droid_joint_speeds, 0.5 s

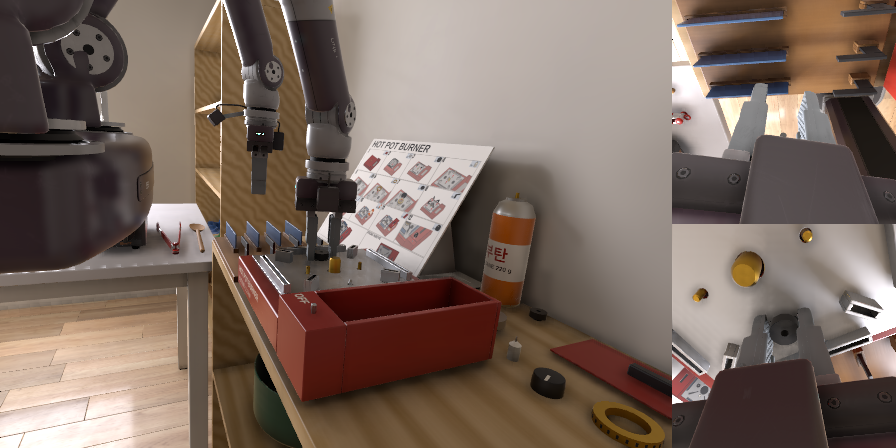R joints -38 41 25 82 0 32 144, 405 83 73, 0 0 -100, -96 28 0, 25. L joints 21 17 19 120 -1 24 -35, 349 301 151, -1 0 -100, -26 -97 0, 30. Torso joints 728. Base. Camera 158 -492 262, 41 88 -22, 91 -41 7

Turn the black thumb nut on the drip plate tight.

[-0.01, 0.00, 0.00, 0.00, -0.02, 0.00, 0.66, 0.80, 0.00, 0.00, 0.00, 0.00, 0.00, 0.00, 0.00, 0.68, 0.000, 0.000, 0.000, 0.000]
